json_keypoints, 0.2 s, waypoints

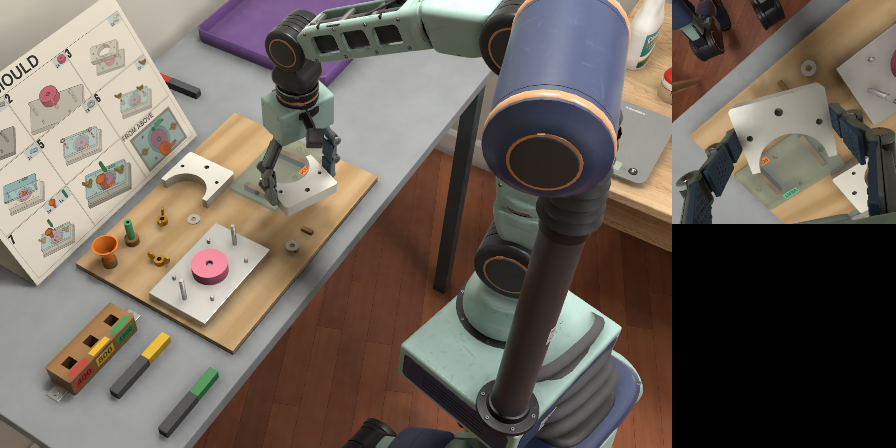R 395 90 107, 0 0 -100, 18 98 0, 99. Base. Camera -338 754 1124, 46 -47 -75, -71 -71 1
{"arm": {"points": [395.2, 90.4, 227.3, 384.6, 31.5, 107.4, 405.7, 148.7, 107.2]}, "base": [0.0, 0.0, 0.000]}

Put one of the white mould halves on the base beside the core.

{"arm": {"points": [396.9, 146.5, 232.3, 370.6, 100.5, 112.3, 421.5, 193.4, 112.3]}}
